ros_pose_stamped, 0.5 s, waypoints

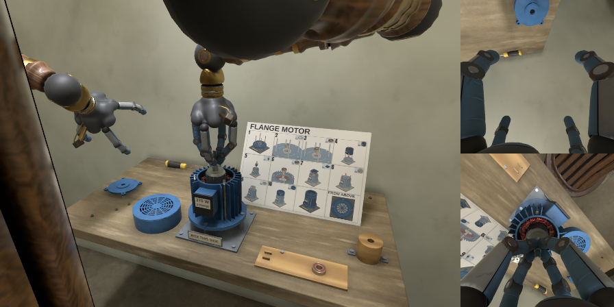R 536 11 239, 0 0 -100, 0 100 0, 8, tips 0 -13 179, 14 0 179, 0 15 180, -14 0 179. L 580 412 288, 77 27 -57, -54 75 -38, 190, tips 0 105 179, 105 0 179, 1 -104 179, -105 0 179. Base. Camera -138 -316 569, 85 35 -39, 37 -93 -2
right_pose: {position: {x: 0.5357, y: 0.0108, z: 0.2388}, orientation: {x: 0.002, y: -1.000, z: -0.001, w: 0.001}}
right_gripper: {position: 0.0080}
right_thumb: {thumb_x: 0.0000, thumb_y: -0.0127, thumb_z: 0.1790}
right_index: {index_x: 0.0137, index_y: -0.0001, index_z: 0.1794}
right_middle: {middle_x: -0.0001, middle_y: 0.0149, middle_z: 0.1795}
right_ring: {ring_x: -0.0139, ring_y: -0.0001, ring_z: 0.1786}
left_pose: {position: {x: 0.5804, y: 0.4121, z: 0.2883}, orientation: {x: -0.351, y: 0.814, z: -0.035, w: 0.461}}
left_gripper: {position: 0.1897}
left_thumb: {thumb_x: 0.0000, thumb_y: 0.1049, thumb_z: 0.1792}
left_index: {index_x: 0.1054, index_y: 0.0004, index_z: 0.1788}
left_middle: {middle_x: 0.0005, middle_y: -0.1045, middle_z: 0.1788}
left_ring: {ring_x: -0.1051, ring_y: -0.0002, ring_z: 0.1789}
base: {forward: 0.0000, left: 0.0000, turn_left: 0.000}

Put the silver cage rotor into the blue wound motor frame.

right_pose: {position: {x: 0.5350, y: 0.0109, z: 0.2116}, orientation: {x: 0.002, y: -1.000, z: 0.000, w: 0.001}}
right_gripper: {position: 0.0000}
right_thumb: {thumb_x: 0.0000, thumb_y: 0.0123, thumb_z: 0.1620}
right_index: {index_x: -0.0223, index_y: -0.0002, index_z: 0.1524}
right_middle: {middle_x: 0.0000, middle_y: -0.0221, middle_z: 0.1525}
right_ring: {ring_x: 0.0192, ring_y: 0.0000, ring_z: 0.1535}
left_pose: {position: {x: 0.5803, y: 0.4121, z: 0.2882}, orientation: {x: -0.351, y: 0.814, z: -0.035, w: 0.461}}
left_gripper: {position: 0.1896}
left_index: {index_x: 0.1051, index_y: 0.0004, index_z: 0.1789}
left_middle: {middle_x: 0.0006, middle_y: -0.1042, middle_z: 0.1788}
left_ring: {ring_x: -0.1056, ring_y: -0.0004, ring_z: 0.1788}
base: {forward: 0.0001, left: 0.0000, turn_left: 0.000}
